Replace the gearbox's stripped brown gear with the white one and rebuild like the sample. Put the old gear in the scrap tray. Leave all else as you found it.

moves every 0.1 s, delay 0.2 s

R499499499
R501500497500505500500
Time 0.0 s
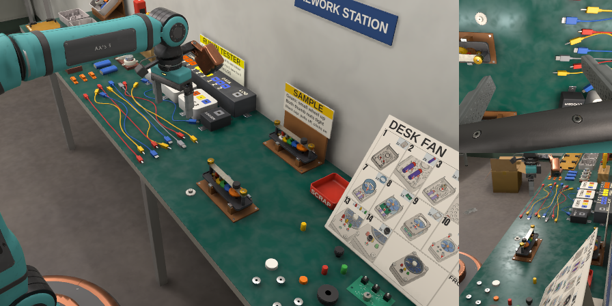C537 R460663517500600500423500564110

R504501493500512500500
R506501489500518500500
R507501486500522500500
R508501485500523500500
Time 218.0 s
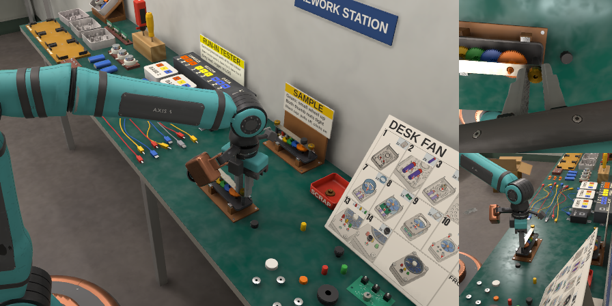C537 R508693465500600500565500424017

hold
hold
hold
R499499500500500500510
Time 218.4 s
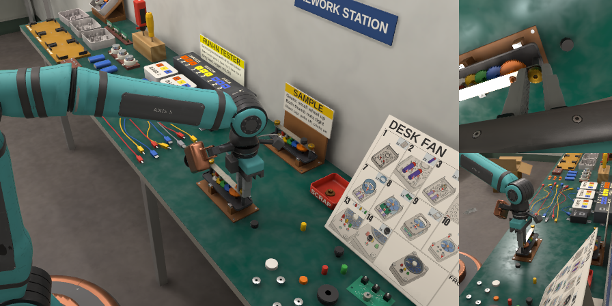C537 R508693465500600500546500411017

hold
hold
hold
R498498499500496500500
R498498499500477500500
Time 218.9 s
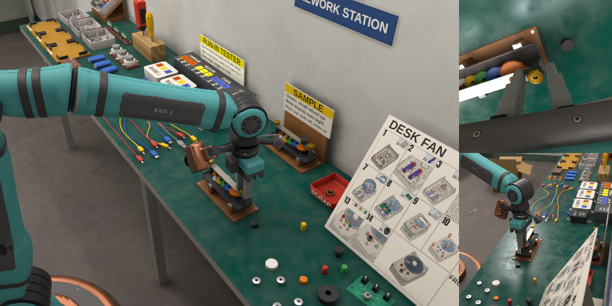C537 R508693465500600500546500411027

R499499500500455500500
R499499500500437500500
R499499500500430500500
R499498500500428500500
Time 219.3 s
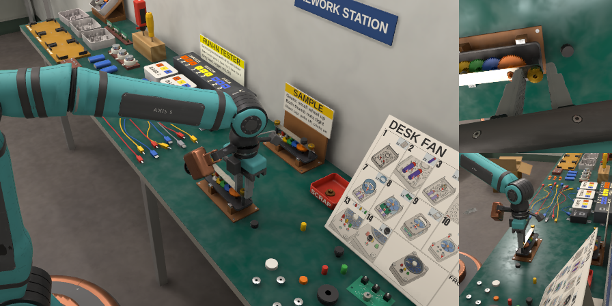C537 R508693464500600500577500437027

R499498500500428500500
R499499500500428500500
R499499500500428499500
R498499500500428499500
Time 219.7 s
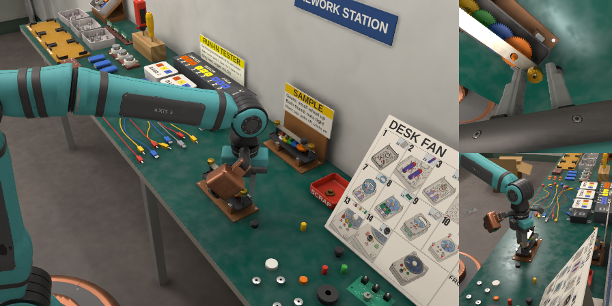C537 R508693464499600500599501515027

R498498500500428499500
R498498500500428500500
R499498500500428500500
R499499500500428500500
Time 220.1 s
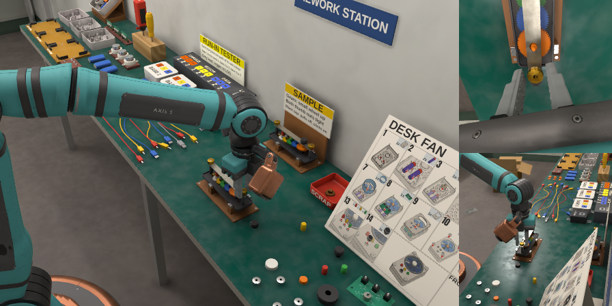C537 R508693464500600500555500583027

R499499500501428500500
R499499500501428500500
R499498499501428500500
R499498499501428499500
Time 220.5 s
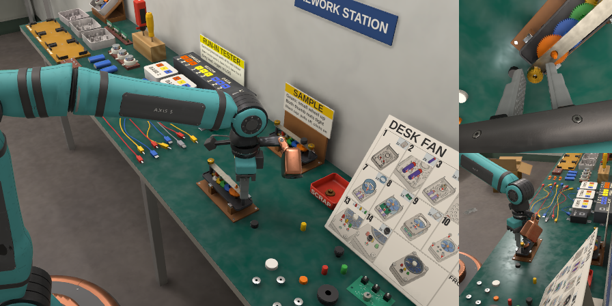C537 R508693465499600500475500597027

R498498499500428499500
R498499500500428500500
R499499500500428500500
R499499500500428500500
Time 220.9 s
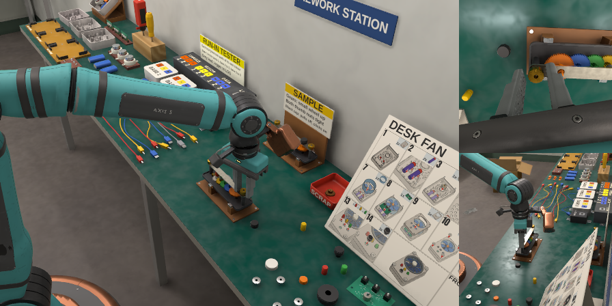C537 R508693464500600500411501546027

R499499500501428500500
R498498500500427500500
R499499500500427501500
R499499500500428500500
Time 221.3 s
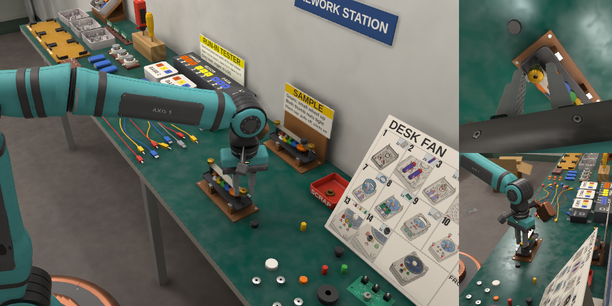C537 R508693464501600500406501465027

R499499500500428501500
R499498500500428500500
R499498500500432500500
R499499500500451500500
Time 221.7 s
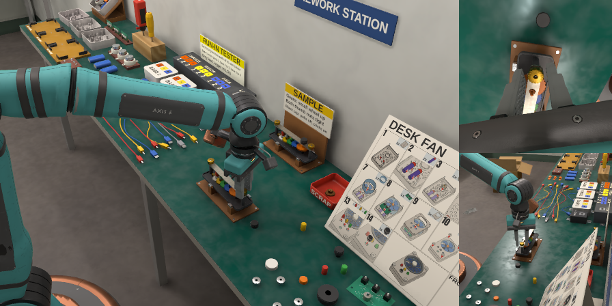C537 R508693464500600500464500407027

hold
hold
R499498500500498500473
hold
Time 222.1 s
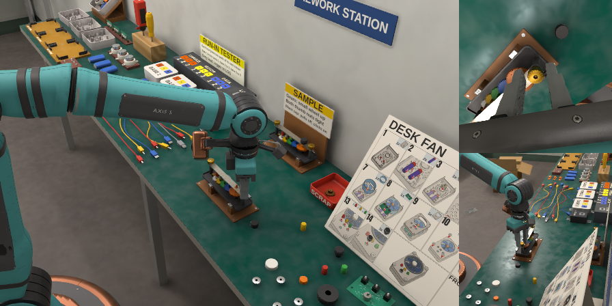C537 R508694465500600500506500400027

hold
hold
R499498500500504500500
R499498500500524500500
R499498500500546500500
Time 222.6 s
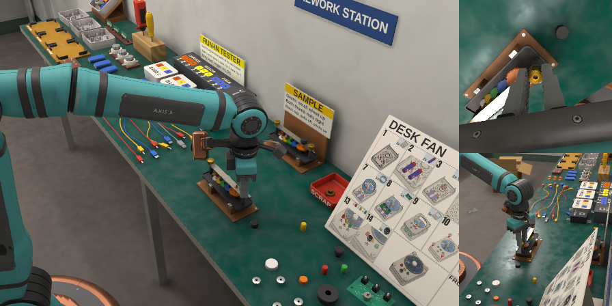C537 R508694464500600500506500400017

R498498500500563500500
R498498500500570500500
R499498500500572500500
R499498500500572500500
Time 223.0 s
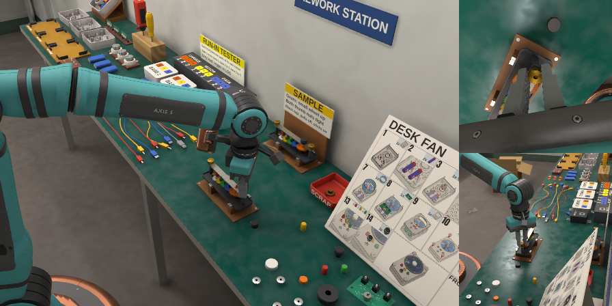C537 R508694464500600500456500410016

R499498500500572499500
R499498500500572499500
R499498500499572499500
R499498500500572500500
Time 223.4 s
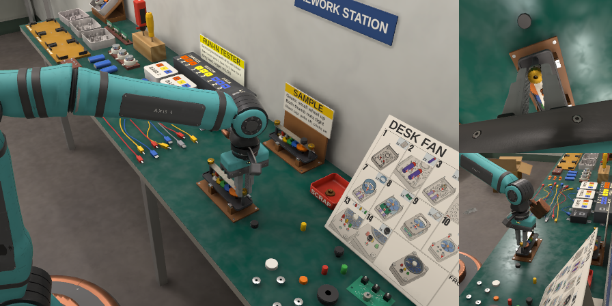C537 R508694464500600500404500472016

R499498500500572500500
R499498500500572500500
R499498500500572500500
R499498500499572500500
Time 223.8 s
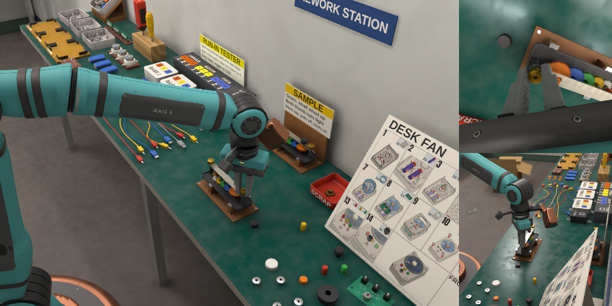C537 R508694464500600500415499553016

R499498500499572500500
R499498500499572500500
R499498500500572500500
R499498500499572500500
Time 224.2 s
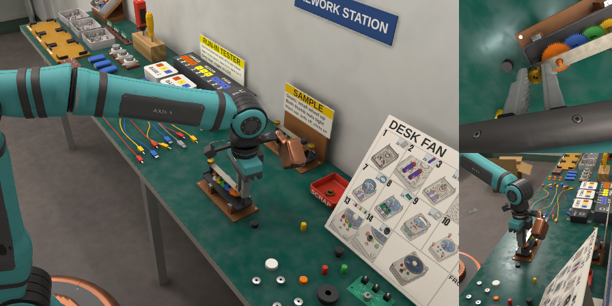C537 R508694464500600500482500598016

R499498500499572500500
R499498500499572500500
R499498500499572500500
R499498499499572500500
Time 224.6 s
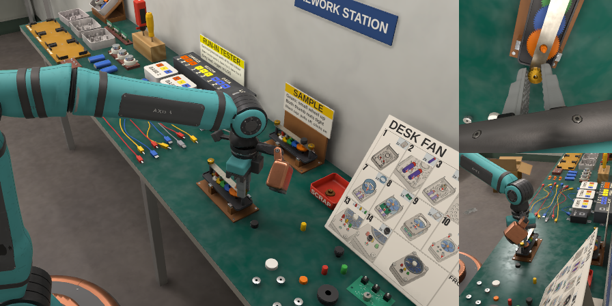C537 R508694465500600500561500579016

R499498499500572500500
R499498499500572500500
R499498499500573500500
R499498499500573500500
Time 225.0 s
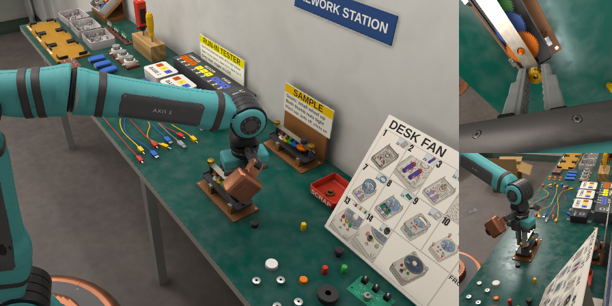C537 R508694465500600500600500508016

R499498500500572500500
R499498500500568500500
R499498500500549500500
hold
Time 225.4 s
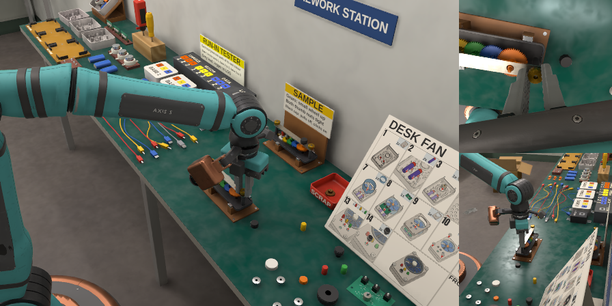C537 R508694465500600500573500431016

hold
hold
hold
hold
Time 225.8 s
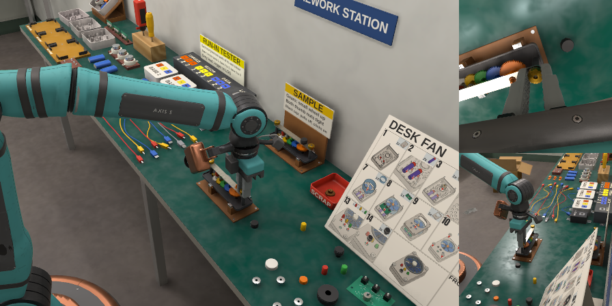C537 R508694465500600500547500412016

hold
hold
R499497500
hold
hold
R499497500500500500511
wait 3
R498499500500488500500
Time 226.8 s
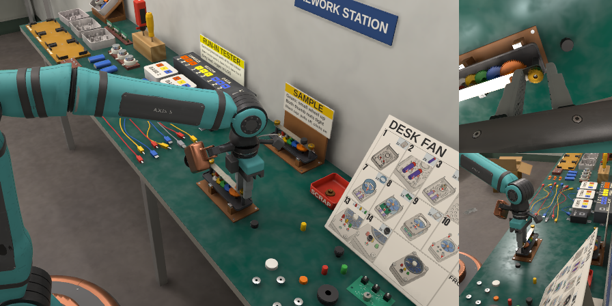C537 R508693465500600500547500412027

R498499500500466500500
R498499500500445500500
R499498500500433500500
R499498500500429500500
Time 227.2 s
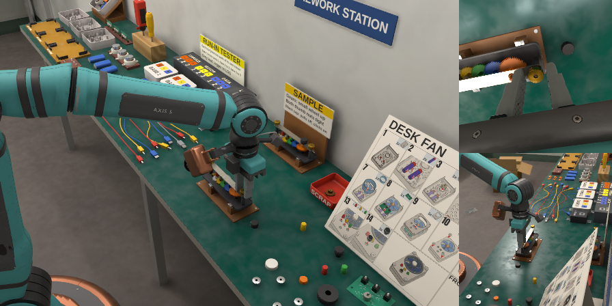C537 R508693465500600500571500429027

R499498500500428500500
R499499500500427500500
R499499500500427499500
R499499500500428499500
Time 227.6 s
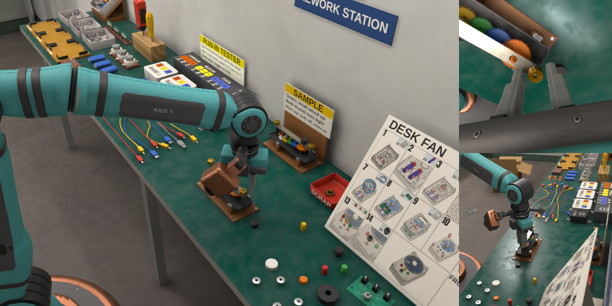C537 R508693465499600500600501504027

R499498500500428499500
R498498500500428500500
R499499500500428500500
R499499499500428500500
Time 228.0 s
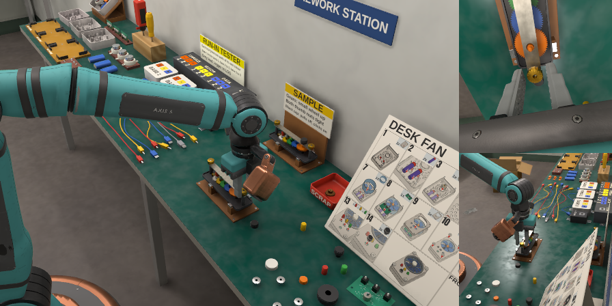C537 R508693465500600500563500577027

R499499499500428499500
R498498499501428499500
R498498500501428500500
R499498500500428500500
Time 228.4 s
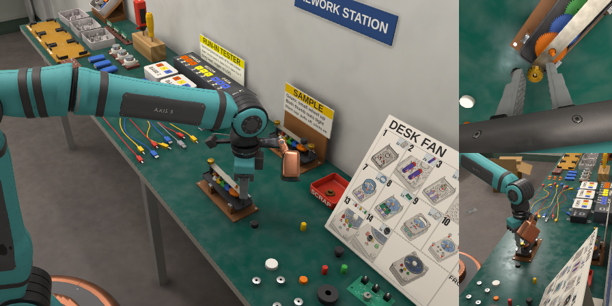C537 R508693464500600500485500599027

R499499500500428500500
R499499500500428500500
R498499500501428500500
R499499500501428500500
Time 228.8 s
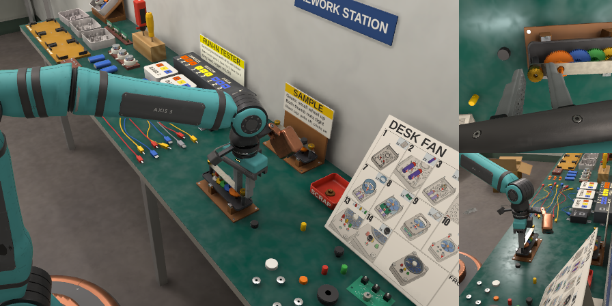C537 R508693465500600500417500555027

R499499500501428500500
R499498500500428500500
R499498500500428500500
R499498500500428500500
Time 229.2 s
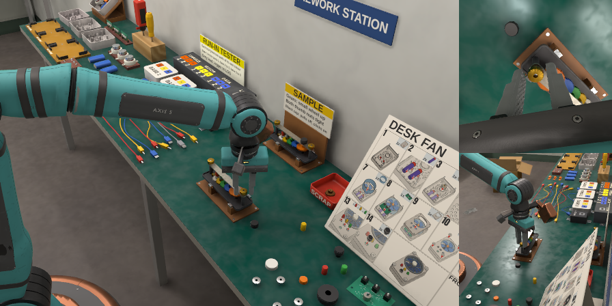C537 R508693465500600500403500475027

R499499500500428500500
R499499499500428500500
R499499499500428500500
R499499500500440500500
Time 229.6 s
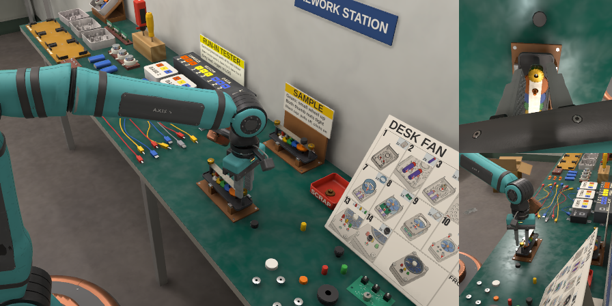C537 R508693465500600500454501411027

R498499500499462500500
hold
hold
R499498500500500500473
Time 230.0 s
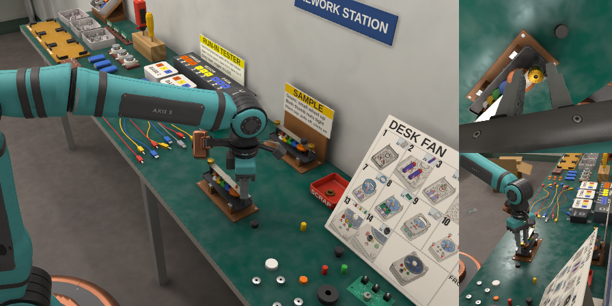C537 R508693465500600500506500400027

hold
hold
hold
R499498500500513500500
R499498500500535500500
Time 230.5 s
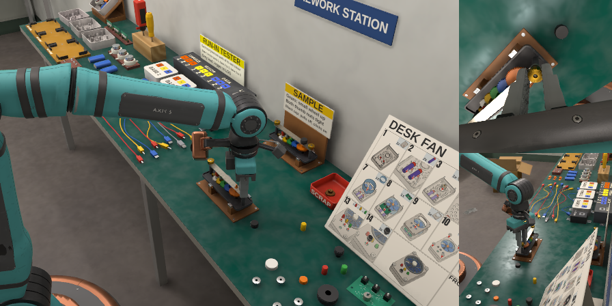C537 R508693464500600500506500400017

R499498500500556500500
R499498500500567500500
R499498500500571500500
R499498500500572500500
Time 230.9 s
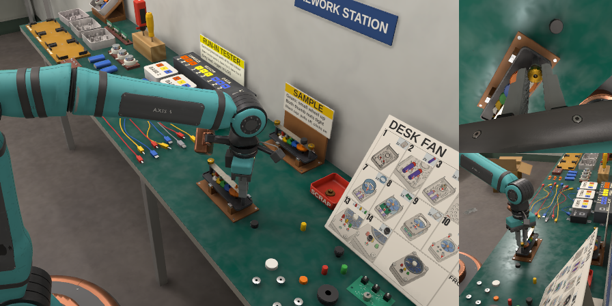C537 R508693464500600500466500406017

R499498500500572500500
R499498500500572500500
R499498500500572500500
R499498500500572500500
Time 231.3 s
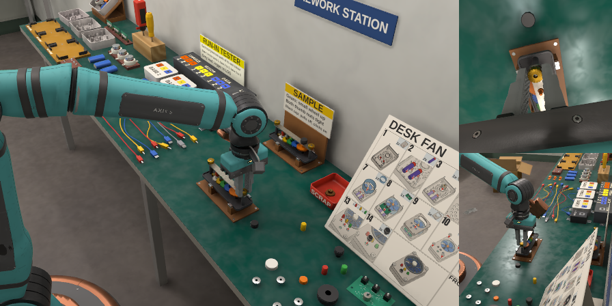C537 R508693465500600500407500462017

R499498500500572500500
R499498500500572500500
R499498500500572500500
R499498500500572500500
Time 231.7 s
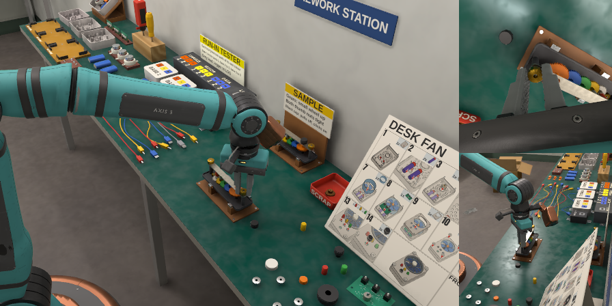C537 R508693465500600500410500543017

R499498500500572500500
R499498500500572500500
R499498500500572500500
R499498500500572500500
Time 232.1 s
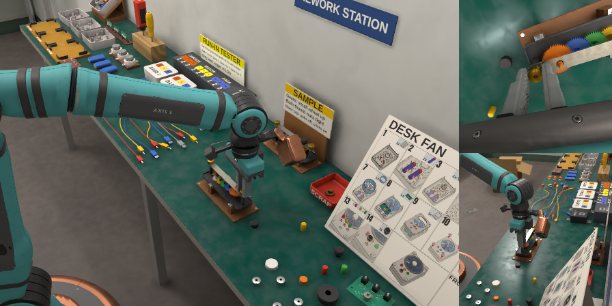C537 R508693464500600500472500596017

R499498500500572500500
R499498500500572500500
R499498500500572500500
R499498500500572500500
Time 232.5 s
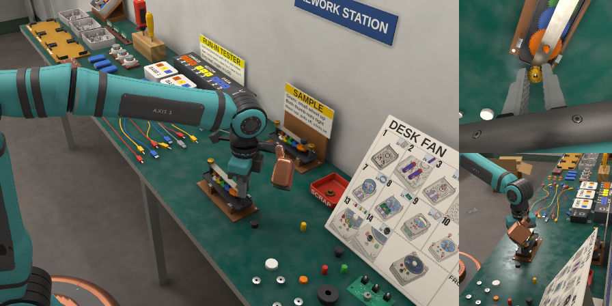C537 R508693464500600500552500585017

R499498500500572500500
R499498500500572500500
R499498500500572500500
R499498500500572500500
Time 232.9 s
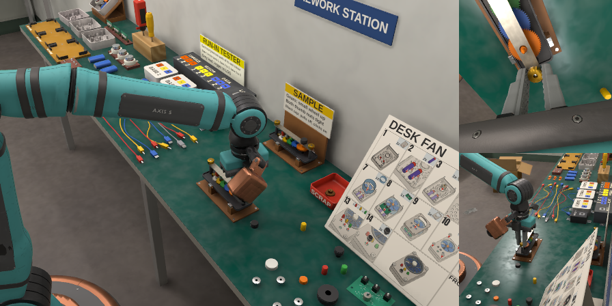C537 R508693464500600500598500518017

R499498500500572500500
R499498500500572500500
R499498500500560500500
R499498500500538500500
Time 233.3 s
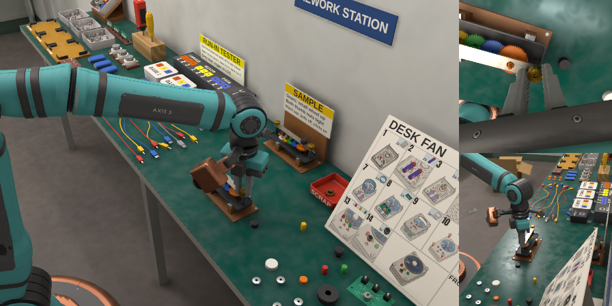C537 R508694464500600500579500439017

hold
hold
hold
hold
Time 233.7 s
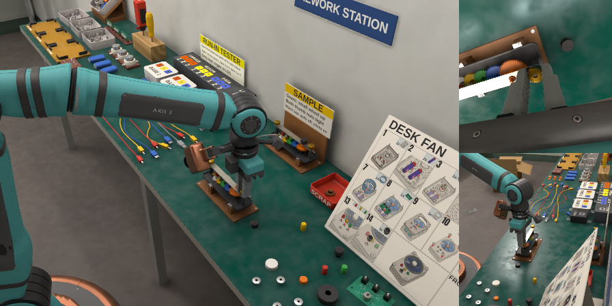C537 R508694464500600500546500411017

R499498500500500500510
hold
hold
R499499500
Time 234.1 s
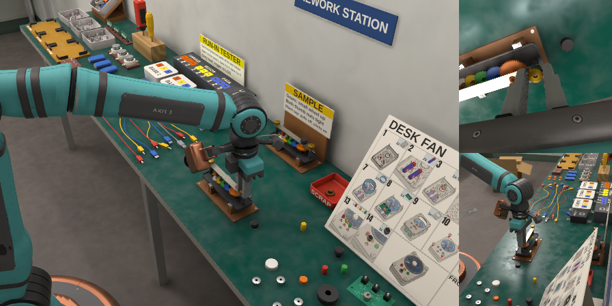C537 R508693464500600500546500411027

R499499500500496500500
R499499500500477500500
R499499500500454500500
R499498500500437500500
R499498500500430500500
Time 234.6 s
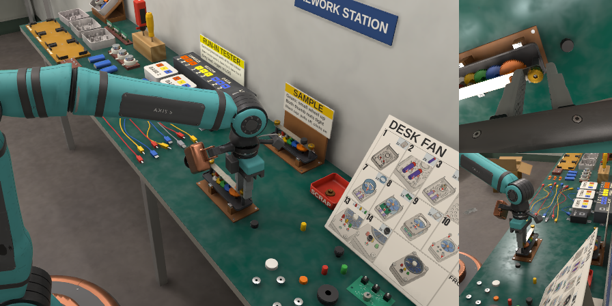C537 R508693465500600500557500418027

R498498500500428500500
R498499500500428500500
R498499500500428500500
R499499500500428499500
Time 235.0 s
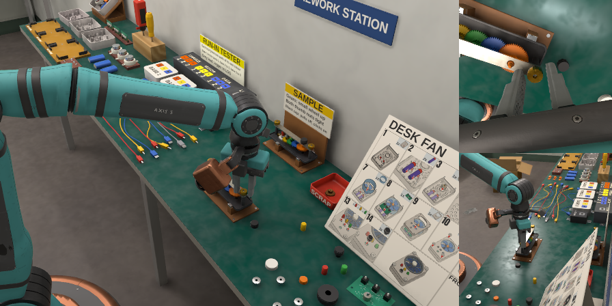C537 R508693465500600500599500484027

R499499500500428499500
R499498500500428499500
R499498500500428500500
R499498500500428500500
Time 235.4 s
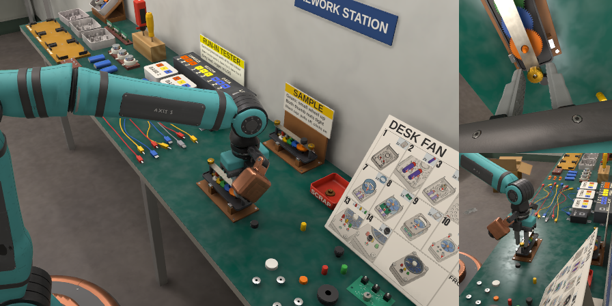C537 R508694465500600500578500562027

R499499500500428500500
R498499500501428500500
R498499500501428500500
R499498499501428500500
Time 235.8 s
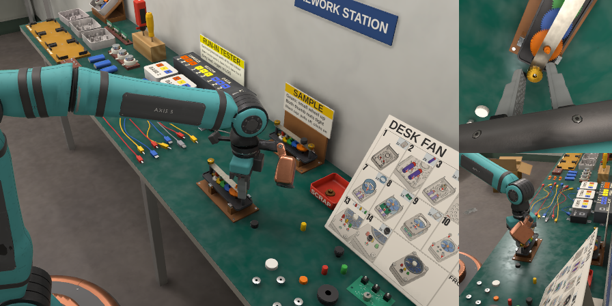C537 R508693465500600499506501600027

R499498499501428499500
R499498499501428499500
R499499500500428500500
R499499500500428500500
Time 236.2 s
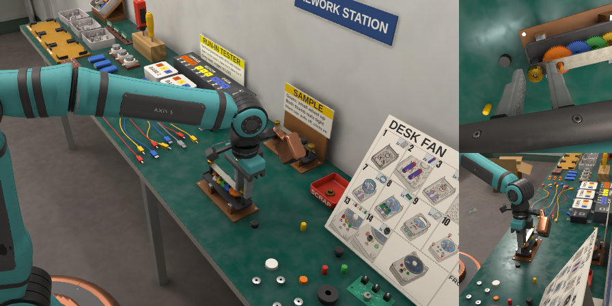C537 R508693465500600500430500571027

R499499500500427500500
R499499500501427500500
R498498500500428500500
R499499500500428500500
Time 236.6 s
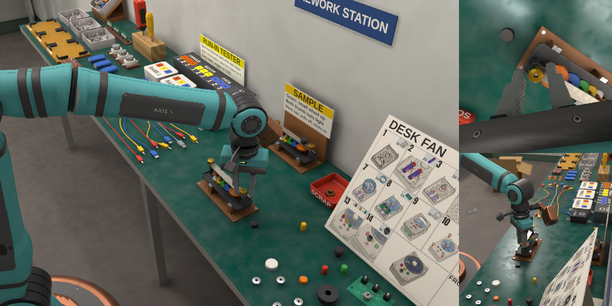C537 R508693465500600500400500495027

R499499500500428500500
R499499500500428500500
R499499500500428500500
R498498500500432500500
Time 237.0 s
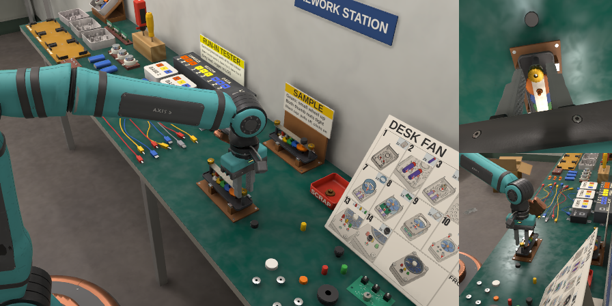C537 R508693465500600500437500423027

R498498500499451500500
hold
R499499500499491500500
R499499500500498501473
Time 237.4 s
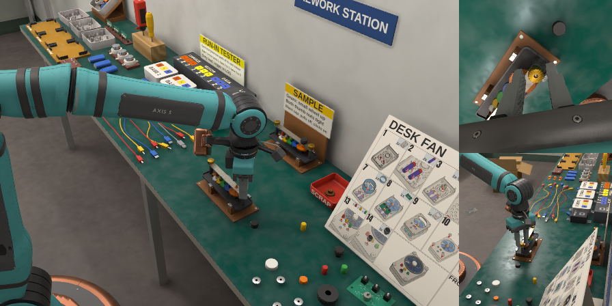C537 R508693465500600500502500400027

hold
hold
hold
R499498500500504499500
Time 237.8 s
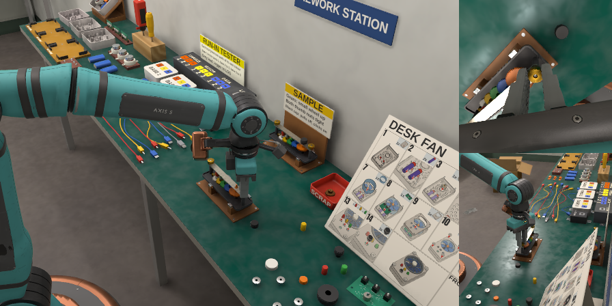C537 R508693464500600500506500400016

R499498500500521499500
R499498500500542500500
R499498500500559500500
R499498500500567500500
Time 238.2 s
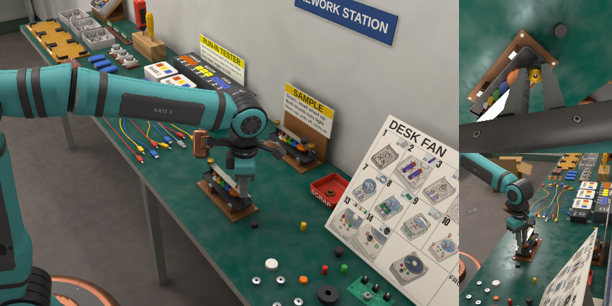C537 R508693464500600500487500401016

R499498500500570500500
R499498500500572500500
R499498500500572500500
R499498500500572500500
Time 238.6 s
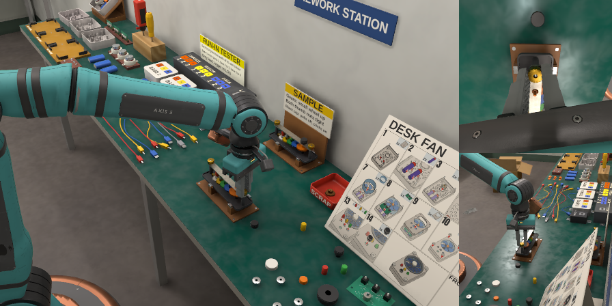C537 R508694464500600500420500440016

R499498500500572500500
R499498500500572500500
R499498500500572500500
R499498500500572500500
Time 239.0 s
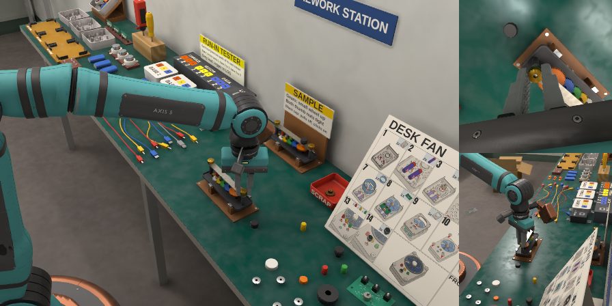C537 R508694464500600500402500519016

R499498500500572500500
R499498500500572500500
R499498500499572500500
R499498500499572500500
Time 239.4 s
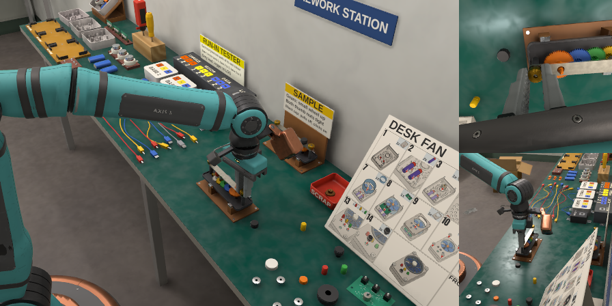C537 R508694464500600500448499586016

R499498500500572500500
R499498500500572500500
R499498500499573500500
R499498500499573500500
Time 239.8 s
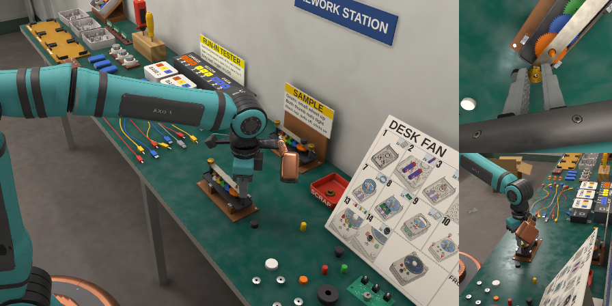C537 R508694464500600501529500596016

R499498500500572500500
R499498500500572500500
R499498500500572500500
R499498500500572500500
